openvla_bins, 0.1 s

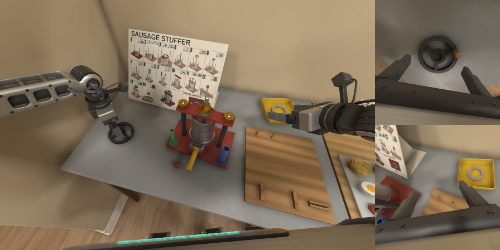R 306 -41 467, -22 -19 96, 95 -25 18, 89. L -279 -2 579, -1 59 81, 53 68 -50, 110. Base. Head -4 54. Camera 528, 0 -59 -81

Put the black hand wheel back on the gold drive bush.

128 128 128 128 128 128 207 128 129 129 128 128 128 255 128 128 128 128 128
